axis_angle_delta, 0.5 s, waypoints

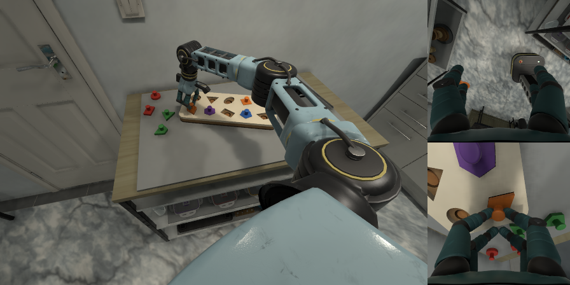R 623 -379 73, 17 6 -98, -34 94 0, 12, tips 19 -14 131, 19 14 131, -19 8 129, -19 -8 129. L 382 421 246, 0 0 -100, 0 -100 0, 112, tips 19 66 131, 19 -66 131, -19 -66 131, -19 66 131. Base. Head -43 51. Camera 109 -52 545, 46 -43 -78, -68 -73 0

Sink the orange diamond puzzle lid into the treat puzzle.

right position: 0.0 0.0 -1.1; rotation: -0.04 0.12 0.99 0.4; gripper: 0.0; thumb: 0.0 0.4 -0.1; index: 0.0 -0.6 -0.2; middle: 0.0 -0.1 0.0; ring: 0.0 0.0 0.0
left position: 0.0 0.0 0.0
base: 0.0 0.0 0.0
head: 0.3 0.0
